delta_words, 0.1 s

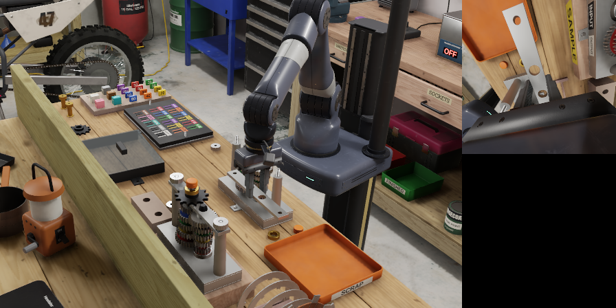R 87 810 1266, 0 100 0, -86 0 -51, 29. Base. Camera 959, 1 49 87, 100 -3 0

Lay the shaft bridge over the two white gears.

R right 1 up 29 away 44 tipaway 0 close 29 B500500500
